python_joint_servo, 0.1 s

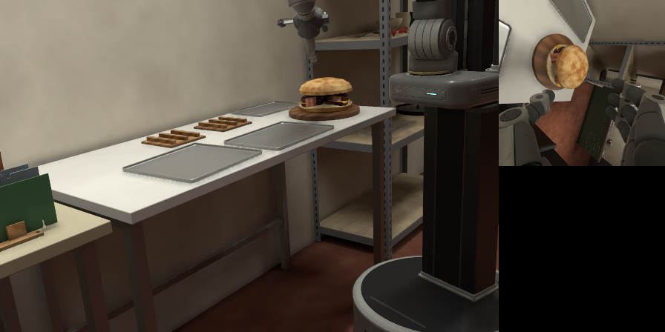R joints -14 4 -52 127 -78 86 102, 203 -380 1140, -60 -54 -59, -44 -40 81, 99, tips 0 -62 176, 30 60 178, 0 60 178, -30 60 178. Torso joints 753. Base. Camera 1383 1096 1252, -49 -83 -28, -85 53 -8
arm.servo_j([-0.248, 0.078, -0.915, 2.216, -1.358, 1.503, 1.773])
arm.gripper.move(0.099)
arm.move_thumb(0.000, -0.062, 0.176)
arm.move_index(0.030, 0.060, 0.178)
arm.move_middle(0.000, 0.060, 0.178)
arm.move_ring(-0.030, 0.060, 0.178)
torso.move(0.753)
base.move(0.000, 0.000, 0.000)

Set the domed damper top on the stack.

arm.servo_j([-0.258, -0.025, -0.914, 2.154, -1.360, 1.602, 1.654])
arm.gripper.move(0.100)
arm.move_thumb(0.000, -0.063, 0.176)
arm.move_middle(0.000, 0.061, 0.178)
